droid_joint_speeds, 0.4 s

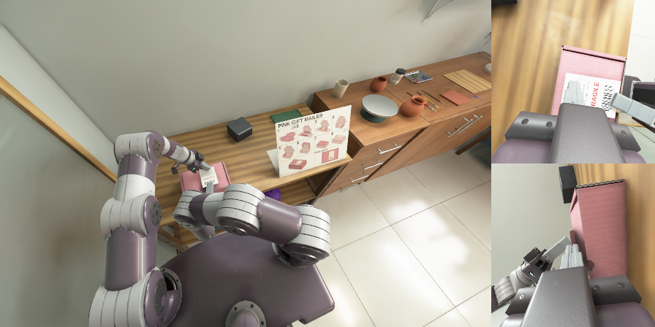R joints -56 72 41 71 73 -83 90, 443 -3 850, 94 -30 -13, -14 0 -99, 0. L joints -11 72 -3 79 -129 -39 57, 538 -13 861, -1 -50 -87, -100 2 0, 0. Torso joints 771. Base. Head -20 56. Camera 10 -23 1635, 52 -19 -83, -34 -94 0

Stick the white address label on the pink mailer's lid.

[0.01, 0.00, 0.00, 0.00, -0.01, 0.00, 0.00, 1.00, 0.00, 0.11, 0.01, -0.10, 0.02, 0.01, -0.02, 1.00, 0.000, 0.000, 0.000, 0.000, 0.00, 0.00]
